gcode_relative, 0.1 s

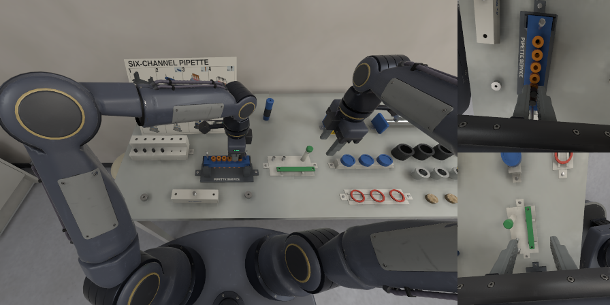R 341 -332 977, 1 0 -100, -100 9 -1, 50. L 375 -61 905, 0 0 -100, 100 -9 0, 10. Base. Head -6 55. Camera 43 -8 1406, 56 -6 -82, -10 -100 0

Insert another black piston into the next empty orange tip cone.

T2 G91 G1 X0.1 Y0.2 Z-2.4 A0.0 B0.0 C0.0 S0.4
